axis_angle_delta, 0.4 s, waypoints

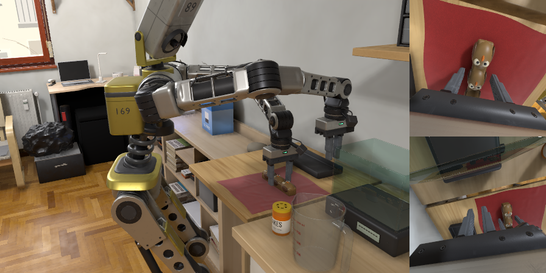R 574 -158 142, 0 0 -100, -92 -39 0, 18. L 431 -81 29, 0 0 -100, -92 -38 0, 58. Base. Camera 175 -1191 568, 1 95 -32, 100 -2 -4

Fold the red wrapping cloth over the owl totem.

right position: -0.7 1.9 -3.8; rotation: 0.92 0.39 0.00 6.8
left position: 1.7 5.1 4.1; rotation: -0.89 -0.46 0.00 4.3; gripper: 3.0
base: 0.0 0.0 0.0
